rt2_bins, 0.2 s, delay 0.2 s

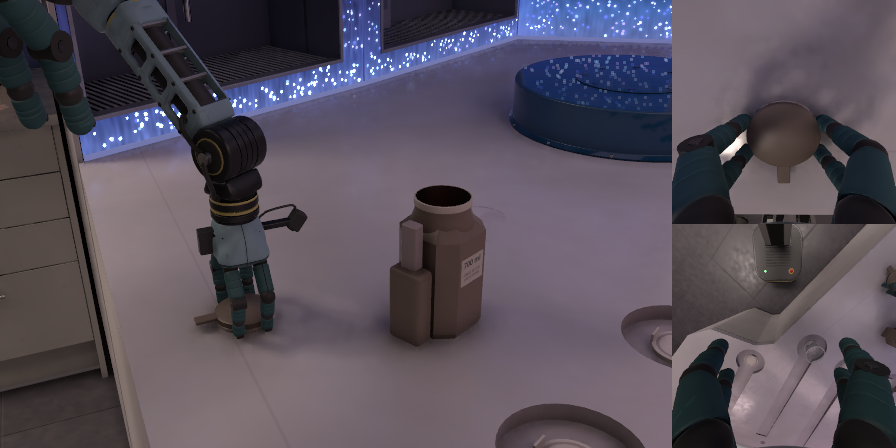R 408 52 396, 0 0 -100, 0 100 0, 112, tips 19 -66 131, 19 66 131, -19 66 131, -19 -66 131. L 294 491 14, 0 0 -100, 71 -71 0, 65, tips 19 40 131, 19 -42 131, -19 -41 131, -19 40 131. Camera 738 -213 517, -36 83 -42, 92 39 -3

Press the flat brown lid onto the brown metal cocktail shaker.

0 128 128 128 128 128 128 0 128 128 128 128 128 128 128 128 128 128 128 128 128 128 128 128 128 128 149 128 124 126 128 132 125 128 133 125 128 123 125
